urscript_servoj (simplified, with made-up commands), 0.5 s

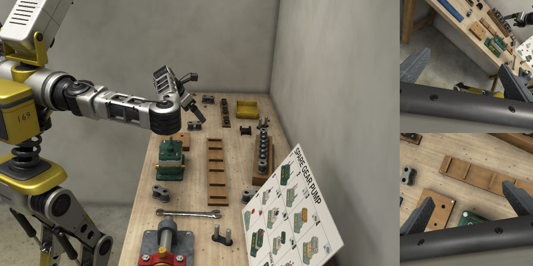R joints 105 90 -101 129 -121 80 69, 412 -409 204, 52 -28 -81, -46 -89 0, 110. L joints -22 51 86 143 -47 92 15, 217 271 350, 54 -70 -47, -59 -71 37, 110. Torso joints 419. Base. Camera -738 -1087 826, 77 43 -47, 50 -86 2
right: servoj([1.8380, 1.5671, -1.7650, 2.2562, -2.1111, 1.3876, 1.2072])
right: rq_move(0)
left: servoj([-0.3899, 0.8843, 1.4934, 2.4950, -0.8121, 1.6005, 0.2563])
left: rq_move(0)
set_torso([0.419])
set_base([0.000, 0.000, 0.0000])

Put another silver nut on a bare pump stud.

right: servoj([1.8371, 1.5630, -1.7653, 2.2496, -2.1100, 1.3854, 1.2044])
left: servoj([-0.3911, 0.8875, 1.4871, 2.4952, -0.8166, 1.5955, 0.2559])
set_base([0.103, 0.000, -0.0015])
